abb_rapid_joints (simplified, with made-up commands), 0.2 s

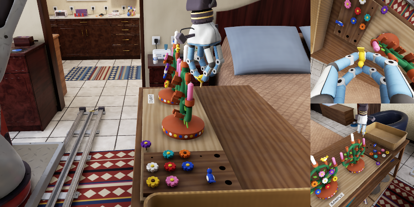R joints -28 24 92 -6 58 -91, 825 259 280, 14 -2 -99, -52 85 -9, 12, tips 18 -14 146, 18 14 146, -18 6 143, -18 -6 143. Torso joints 386. Base. Camera 652 -433 512, 3 90 -42, 100 -4 -1
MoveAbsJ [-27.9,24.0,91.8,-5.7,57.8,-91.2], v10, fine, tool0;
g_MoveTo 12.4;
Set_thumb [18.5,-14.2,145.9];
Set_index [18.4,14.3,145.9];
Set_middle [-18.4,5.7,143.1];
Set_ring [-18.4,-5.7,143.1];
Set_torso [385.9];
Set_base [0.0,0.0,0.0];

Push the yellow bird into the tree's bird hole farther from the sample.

MoveAbsJ [-30.7,22.6,91.4,-6.9,57.7,-107.5], v150, fine, tool0;
g_MoveTo 0.0;
Set_thumb [18.4,-2.3,141.1];
Set_index [18.4,-4.6,137.8];
Set_middle [-18.4,-3.2,138.1];
Set_ring [-18.4,3.2,138.1];
Set_base [0.0,0.1,0.0];
